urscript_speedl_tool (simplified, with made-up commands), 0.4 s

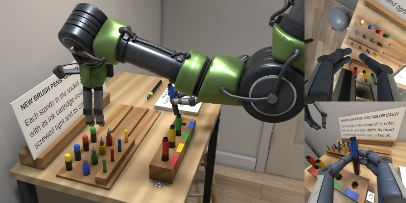R 70 469 896, -96 23 -13, -12 5 99, 14, tips 0 -15 145, 12 15 147, -12 16 146. L -124 413 699, 0 100 0, -1 0 100, 18, tips 0 18 146, 12 -17 147, -12 -17 147. Base. Camera 585, 0 47 88, 100 -1 0

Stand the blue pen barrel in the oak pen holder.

right: speedl(in_tool([-0.043, -0.025, -0.052, 0.11, 0.40, -0.10]), a=5)
right: rq_move(255)
right: set_thumb([0.000, 0.000, 0.000])
right: set_index([0.000, 0.000, 0.000])
right: set_middle([0.000, 0.000, 0.000])
left: speedl(in_tool([0.001, 0.001, 0.000, 0.00, 0.00, 0.00]), a=5)
left: rq_move(218)
left: set_thumb([0.000, 0.000, 0.000])
left: set_index([0.000, 0.000, 0.000])
left: set_middle([0.000, 0.000, 0.000])
set_base([0.000, 0.000, 0.000])
